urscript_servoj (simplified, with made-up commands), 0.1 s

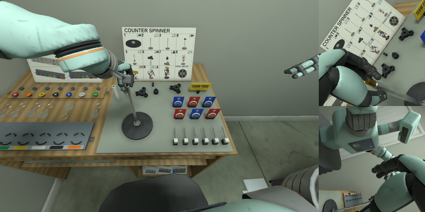R joints 91 111 -89 88 -58 137 3, 313 -410 351, 14 58 -80, -56 71 43, 81, tips 13 -10 103, 18 89 104, 3 90 105. L joints 129 54 -105 124 -119 60 -113, 420 31 266, 0 0 -100, -92 38 0, 17, tips 13 -24 105, 20 -54 105, 5 -54 106. Torso joints 291. Base. Head -10 48. Camera 110 -15 552, 60 -12 -79, -18 -98 1
right: servoj([1.5850, 1.9441, -1.5547, 1.5429, -1.0148, 2.3852, 0.0441])
right: rq_move(0)
right: set_thumb([0.013, -0.010, 0.103])
right: set_index([0.018, 0.089, 0.104])
right: set_middle([0.003, 0.090, 0.105])
left: servoj([2.2472, 0.9481, -1.8344, 2.1699, -2.0818, 1.0430, -1.9710])
left: rq_move(200)
left: set_thumb([0.013, -0.024, 0.105])
left: set_index([0.020, -0.054, 0.105])
left: set_middle([0.005, -0.054, 0.106])
set_torso([0.291])
set_base([0.000, 0.000, 0.0000])
set_head([-0.1806, 0.8373])

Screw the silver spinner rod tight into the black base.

right: servoj([1.5839, 1.9437, -1.5556, 1.5405, -1.0169, 2.3884, 0.0397])
left: servoj([2.3169, 0.8160, -1.8478, 2.1328, -2.1092, 1.3200, -1.6586])
left: set_index([0.020, -0.055, 0.105])
set_base([0.000, 0.000, -0.0001])
